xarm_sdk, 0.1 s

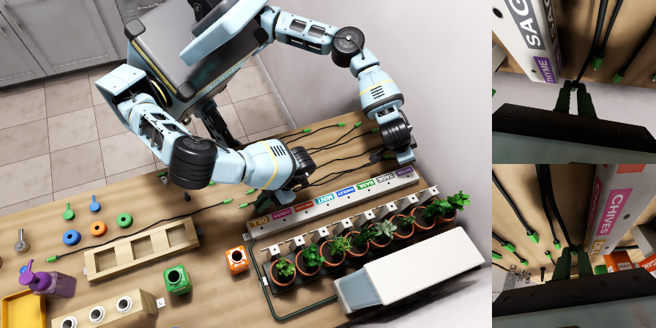R 490 -172 914, -17 -53 -83, 96 -29 -1, 13. L 733 298 914, 33 45 -83, -80 60 0, 13. Base. Camera 684 -471 1833, -31 36 -88, 73 68 2
right.set_servo_cartesian([489.8, -172.0, 913.6, -179.5, 33.5, 73.1])
right.set_gripper_position(103)
left.set_servo_cartesian([732.8, 298.0, 913.7, 179.9, 33.8, -127.1])
left.set_gripper_position(103)
base.move(0.0, 0.0, 0.0)

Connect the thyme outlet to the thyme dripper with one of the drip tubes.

right.set_servo_cartesian([479.9, -180.8, 945.1, -179.2, 24.3, 73.3])
right.set_gripper_position(3)
left.set_servo_cartesian([720.4, 285.0, 945.4, 180.0, 24.2, -127.1])
left.set_gripper_position(0)
base.move(-0.3, -0.1, 0.0)
